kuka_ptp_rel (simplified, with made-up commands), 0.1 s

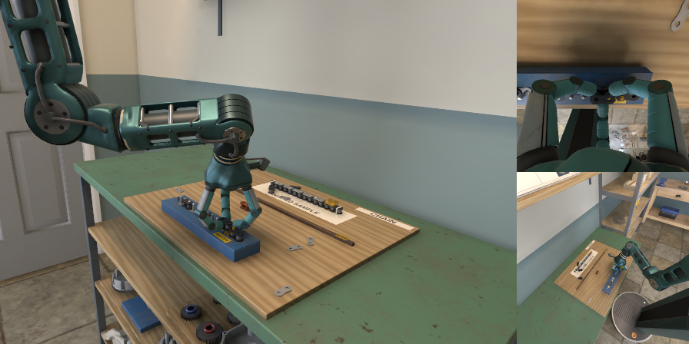R joints 34 0 97 40 -99 90, 361 -107 47, 0 0 -100, -48 -88 0, 22, tips 0 -20 136, 16 9 136, -17 10 136. Torso joints 809. Base. Camera -4 -648 368, 60 74 -30, 78 -62 3

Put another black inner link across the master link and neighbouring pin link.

PTP_REL {A1 0.01, A2 -0.01, A3 -0.39, A4 -0.03, A5 0.30, A6 -0.26}
GRIP(7.4)
